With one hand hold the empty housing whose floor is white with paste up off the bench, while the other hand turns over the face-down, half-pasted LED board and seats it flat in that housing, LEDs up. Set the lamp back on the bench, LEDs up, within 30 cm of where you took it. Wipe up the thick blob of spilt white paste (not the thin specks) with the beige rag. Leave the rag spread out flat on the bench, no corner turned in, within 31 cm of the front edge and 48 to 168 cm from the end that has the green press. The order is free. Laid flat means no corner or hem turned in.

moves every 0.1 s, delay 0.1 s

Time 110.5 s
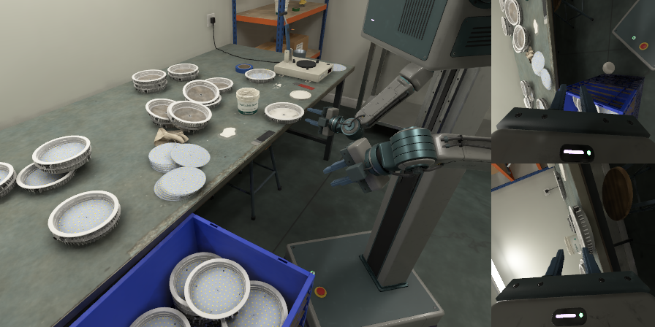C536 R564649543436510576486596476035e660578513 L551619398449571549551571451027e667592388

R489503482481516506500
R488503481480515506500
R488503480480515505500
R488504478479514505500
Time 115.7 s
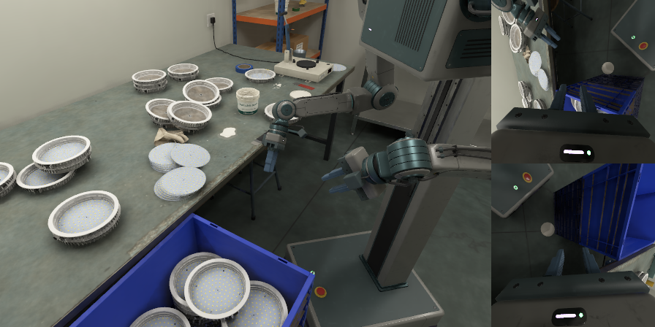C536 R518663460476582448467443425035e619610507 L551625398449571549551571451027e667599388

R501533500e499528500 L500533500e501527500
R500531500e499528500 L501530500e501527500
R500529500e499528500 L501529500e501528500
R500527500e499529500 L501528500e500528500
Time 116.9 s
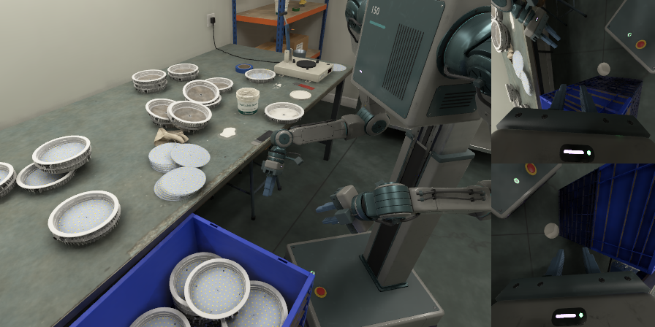C536 R518692460476582448467443425035e619637507 L551654398449571549551571451027e667626388

R500527499e499529500 L500527500e500529500
R500528500e499529500 L501528500e500528500
R500528500e499529501 L501527500e500528500
R500528500e499529501 L501527500e500528500
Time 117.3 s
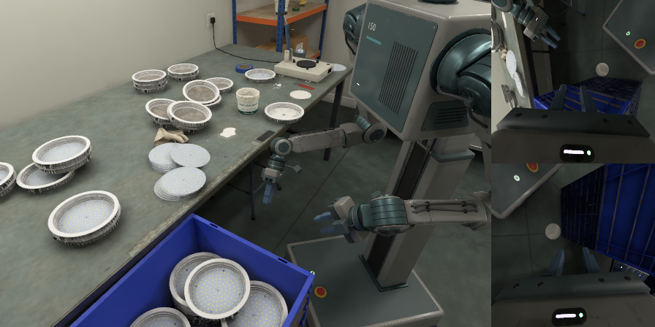C536 R518702460476582448467443425035e619649507 L551664398449571549551571451027e667637388

R500528500e499529501 L500528500e500529499
R501528500e500529501 L500528500e500529499
R501529500e500529501 L500529500e500529499
R501528500e500529501 L500528500e500529500
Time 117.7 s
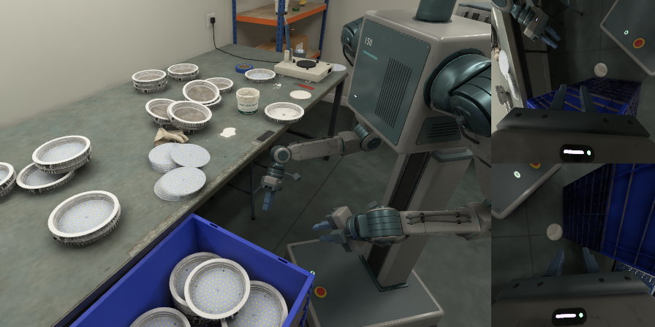C536 R518710460476582448467443425035e619656507 L551672398449571549551571451027e667644388

R500528500e499529501 L500528500e500529500
R500527500e499529501 L500527500e500529500
R500527500e499529501 L500527500e500529500
R500527500e499529501 L500528500e500529500
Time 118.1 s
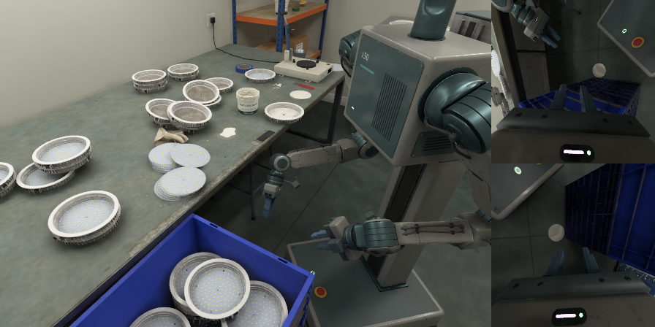C536 R518721460476582448467443425035e619667507 L551683398449571549551571451027e667656388

R500527500e499529501 L501528500e500529500
R500529500e499529501 L501529500e500529500
R500529500e499529500 L501529500e500529500
R501529500e500529500 L500529500e500529500
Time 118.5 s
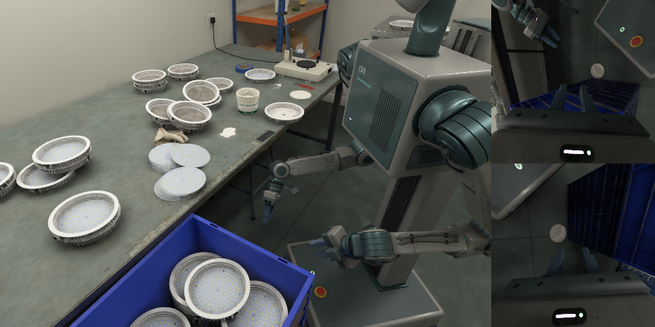C536 R518728460476582448467443425035e619674507 L551691398449571549551571451027e667663388

R501528500e500529500 L500528500e500529500
R501528500e500529500 L500528500e500529500
R500528500e499529500 L500528500e500529500
R500527500e499529501 L500527500e500529500
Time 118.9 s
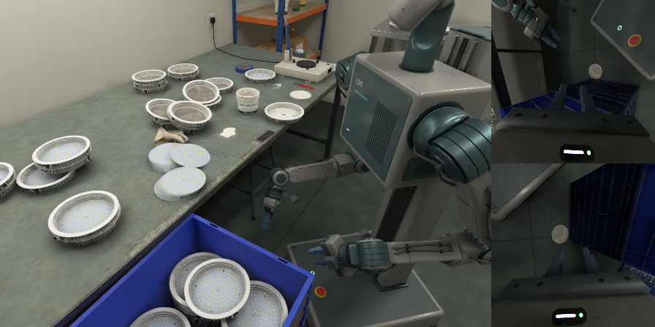C536 R518738460476582448467443425035e619683507 L551700398449571549551571451027e667672388

R500526500e499529501 L500526500e500529499
R500524500e500529501 L500524500e499529499
R500520500e500527501 L500520500e499528499
R500516500e500522501 L500516500e499522500
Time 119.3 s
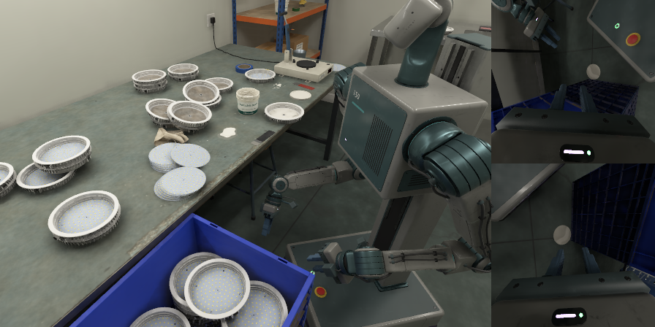C536 R518747460476582448467443425035e619693507 L551709398449571549551571451027e667681388

R501512500e500515501 L501511500e500515500
L501507500
hold
R500501499
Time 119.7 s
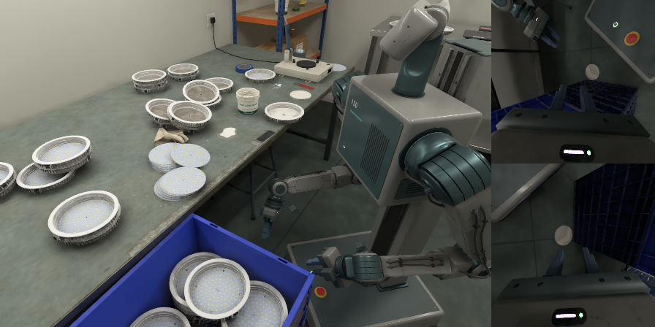C536 R518751460476582448467443425035e619699507 L551713398449571549551571451027e667687388

hold
hold
hold
hold
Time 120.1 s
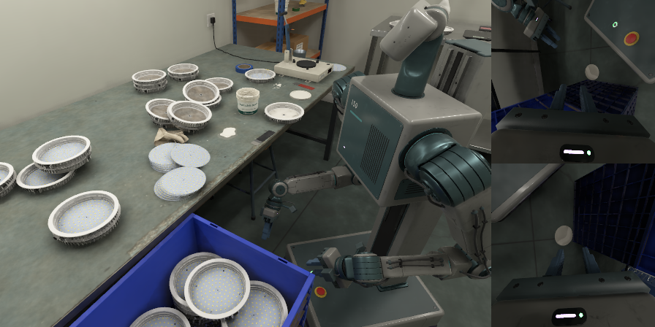C536 R518751460476582448467443425035e619699507 L551714398449571549551571451027e667687388

R500501500 L500501500
R500505500e499507502 L500506500e500507500
R500512500e499514502 L500513500e500514500
R500520500e499522502 L500520500e500522500
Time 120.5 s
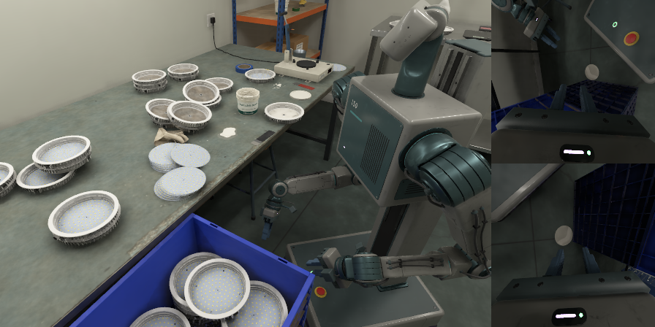C536 R518752460476582448467443425035e619699507 L551714398449571549551571451027e667687388

R500527500e499526501 L500527500e500526500
R500534500e499528500 L500533500e501527500
R500533500e499528500 L500533500e501528500
R501531500e499528501 L500531500e501528500
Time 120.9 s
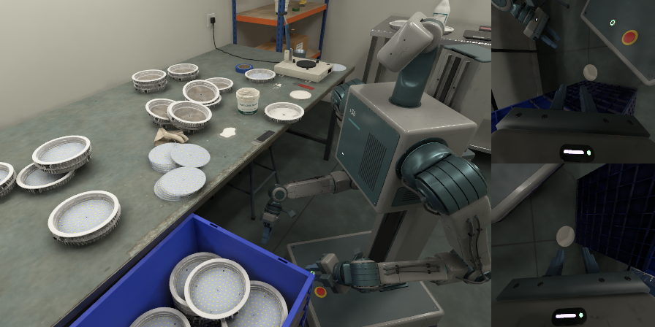C536 R518760460476582448467443425035e619706507 L551722398449571549551571451027e667695388

R500528500e500528501 L500528500e500528500
R500528500e500528501 L500528500e500528500
R500526500e499528501 L500526500e500528500
R500526500e499528501 L500527500e500528500
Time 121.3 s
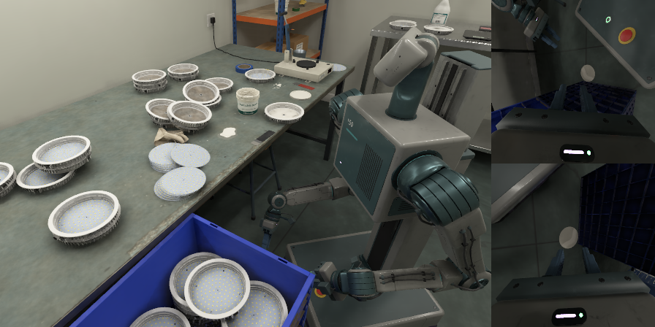C536 R518770460476582448467442425035e619715507 L551732398449571549551571451027e667704388

R500526500e500528501 L500527500e500528500
R500527500e500528501 L500527500e500528500
R500527500e500528501 L500526500e500528500
R501527500e500528501 L500526500e500528500
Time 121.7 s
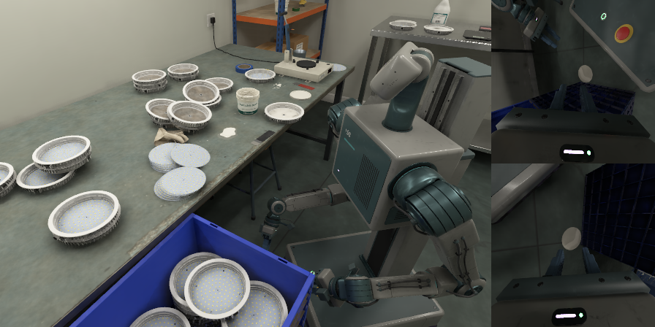C536 R518779460476582448467443425035e619724507 L551741398449571549551571451027e667713388

R501527500e500528501 L500527500e500528500
R501527500e500528501 L501528500e500528500
R500526500e499529501 L501527500e500528500
R500523500e499529501 L501523500e500529499
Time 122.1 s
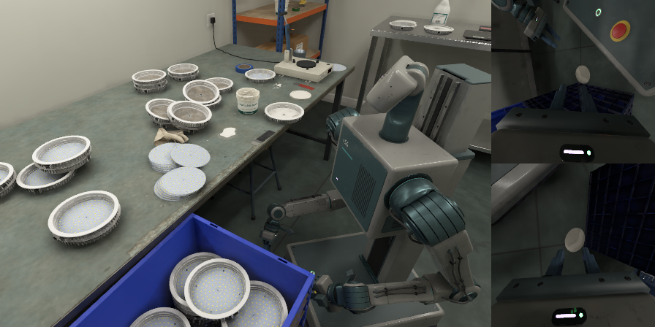C536 R518787460476582448467443425035e619733507 L551750398449571549551571451027e667721388

R500516500e499523501 L500516500e499524499
R500509500
L500503500
hold
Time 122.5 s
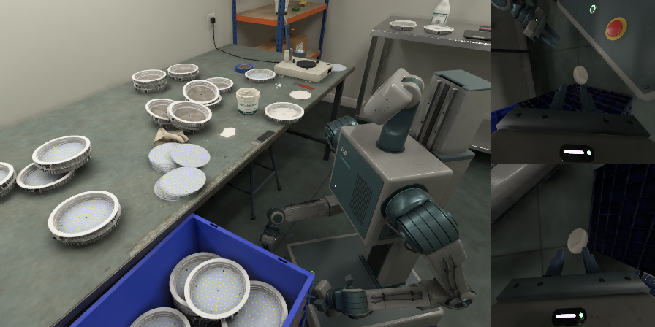C536 R518794460476582448467443425035e619741507 L551756398449571549551571451027e667729388

hold
hold
R499500499
R496504498501500499500
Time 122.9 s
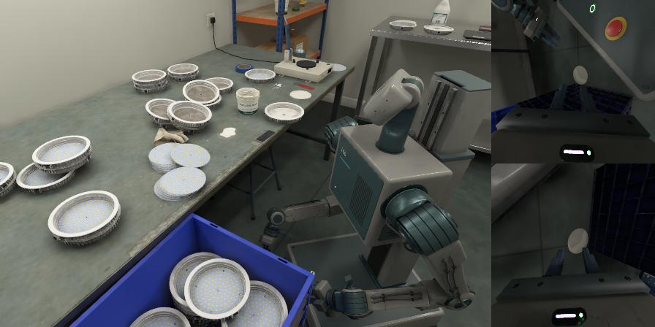C536 R518794460476582448467443425035e619741507 L551756398449571549551571451027e667730388

R492510495503499498500
R484520491507499497500
R477529488510499496500
R471537485512499494500
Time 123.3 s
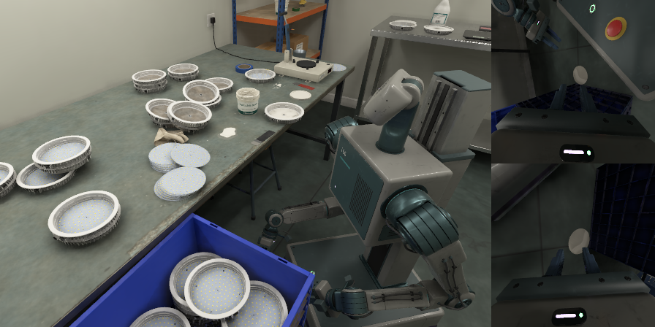C536 R516797458478584450467445423035e616742504 L551756398449571549551571451027e667730388

R468541483514498494500
R466543482515498493500
R466543481515498493500
R466543482515499493500
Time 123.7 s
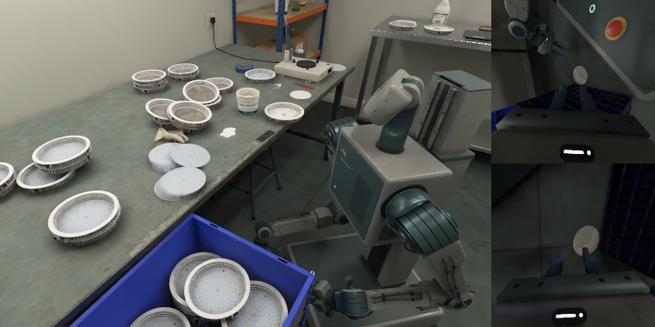C536 R506809453484591462465459416035e603745491 L551756398449571549551571451027e667730388

R466542482515499494500
R466542482515498494500
R466541482515498494500
R468540482514498494500
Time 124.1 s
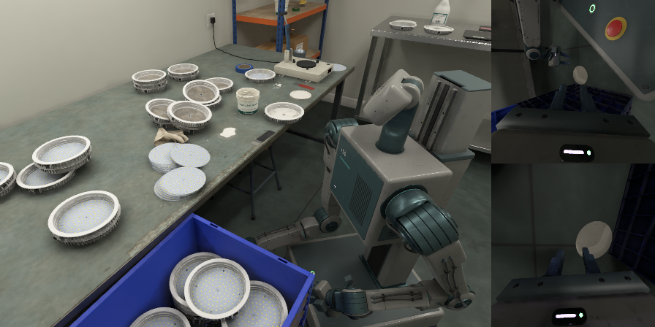C536 R494826447492598479464478409035e579744478 L551756398449571549551571451027e667730388

R472537484512499495500
R480533486508499497500
R487528488
R493521492502500500500
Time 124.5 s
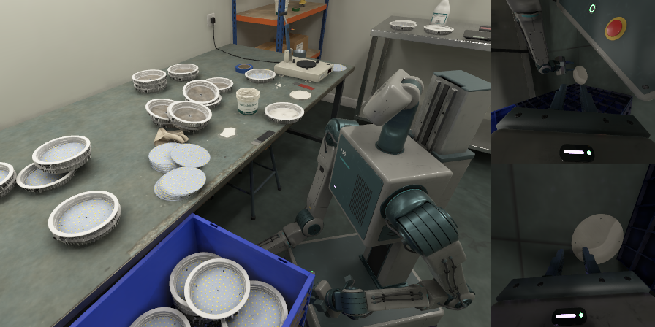C536 R486837442498600491464491407035e564741472 L551756398449571549551571451027e667730388

R496514494501500500500
hold
hold
hold
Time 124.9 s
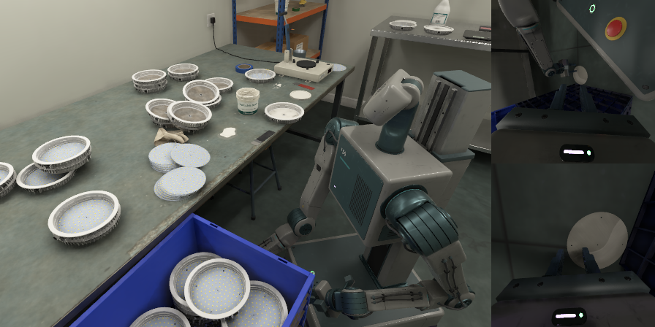C536 R484843439498600493464493407035e555738470 L551756398449571549551571451027e667730388

R500499500
hold
hold
R500501500e500503500 L500501500
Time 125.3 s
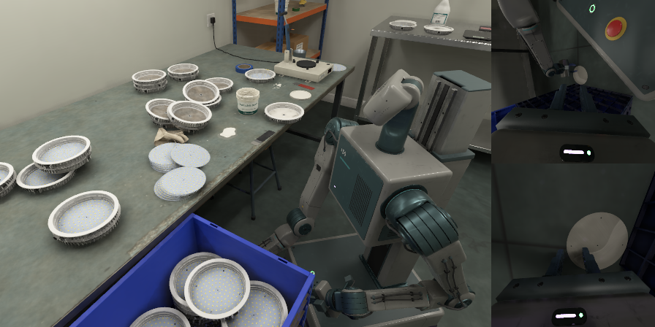C536 R484843439498600493465493407035e555738470 L551756398449571549551571451027e667730388

R500507500e500509500 L500507500e499509500
R500514500e500515500 L500514500e500516500
R500517500e500518500 L500517500e500519500
R500513500e501515500 L500513500e500515500
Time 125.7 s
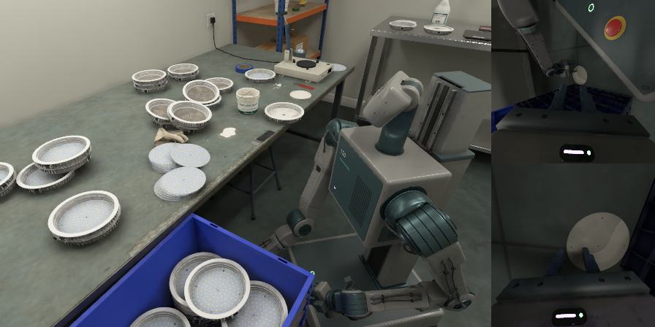C536 R484845439498600493464493407035e555740470 L551758398449571549551571451027e667732388

hold
hold
hold
R500500500
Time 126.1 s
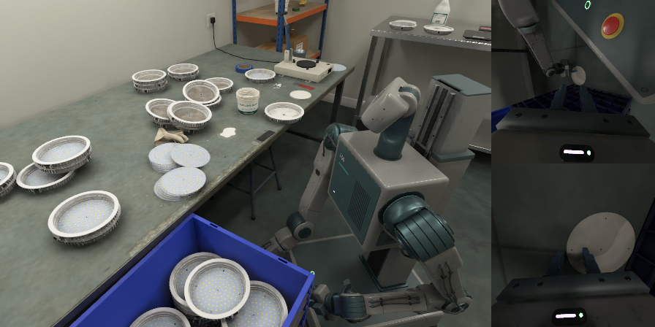C536 R484848439498600493464493407035e555743470 L551762398449571549551571451027e667735388

R499502500
R499504501
R499506501
R498506500
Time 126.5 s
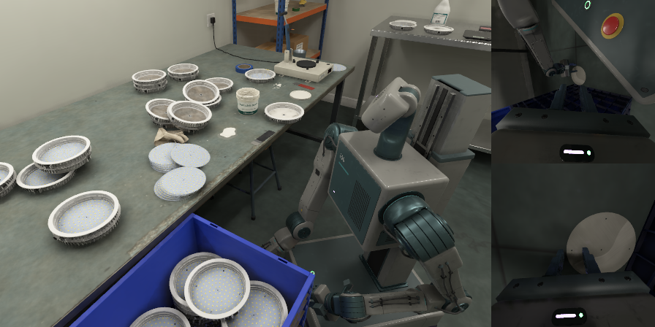C536 R484849439498600493464493407035e554743470 L551762398449571549551571451027e667735388

R498506498
R498504496
R498502495
R497501495
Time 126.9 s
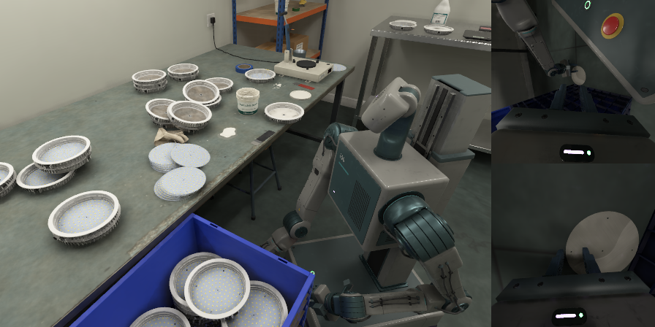C536 R483851439498600493464493407036e551742469 L551762398449571549551571451027e667735388

R497501494
hold
hold
R499501497
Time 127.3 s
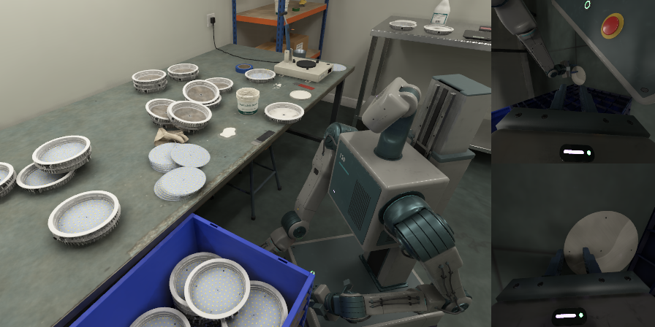C536 R483851438499600494464494407037e549741469 L551762398449571549551571451027e667735388

hold
hold
R499501496
hold
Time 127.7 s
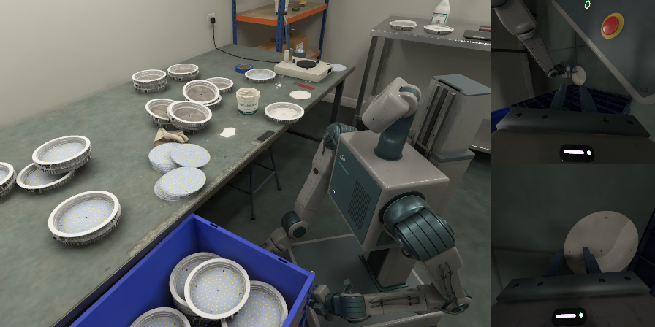C536 R483851438499600495464495407037e549741469 L551762398449571549551571451027e667735387

R498500495
hold
R498500494
hold
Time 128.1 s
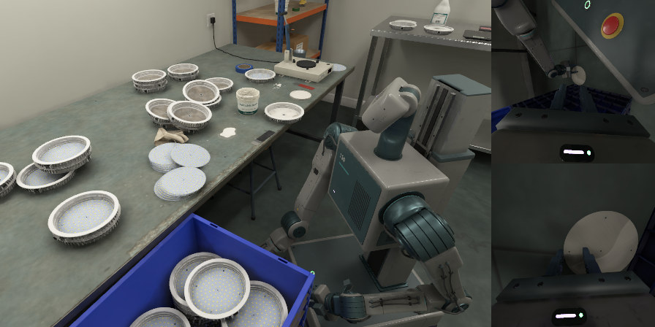C536 R483851438499600495464494407037e549740468 L551762398449571549551571451027e667735387

hold
hold
R499499496
R499497496496500501500
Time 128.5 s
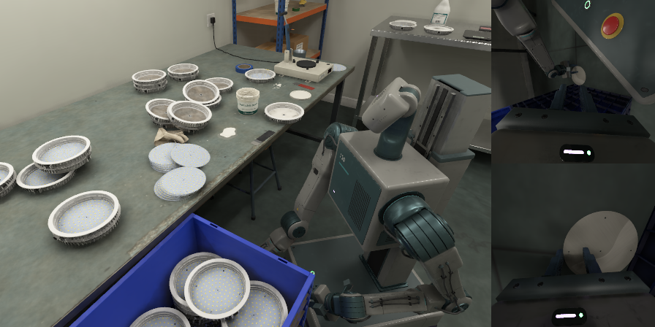C536 R483851438499600495464495407037e549740468 L551762398449571549551571451027e667735387

R499495496494500502500
R498493496493500502500
R498490496491500503500
R498488496490500503500
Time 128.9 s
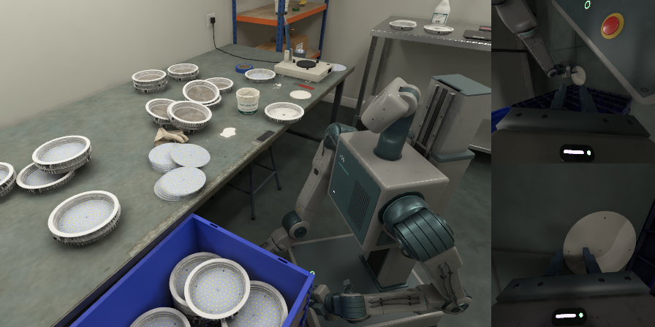C536 R483851438498600491464491407037e551742469 L551762398449571549551571451027e667735387

R498487496488500504500
R498487496487500504500
R497486496486500504500
R497485495486500504500
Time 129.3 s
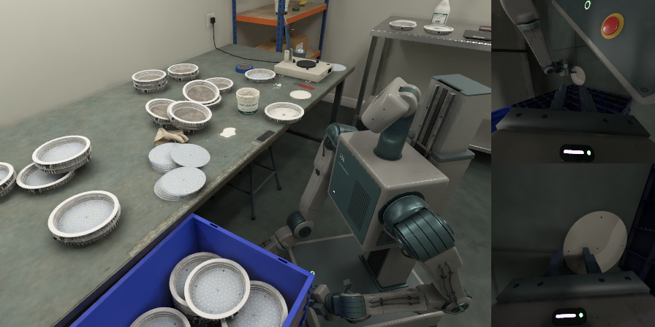C536 R483848438495598481464481409037e557745473 L551762398449571549551571451027e667735388

R497484496486501505500
R498485495486501504500
R498487495488501504500
R498490495490500503500
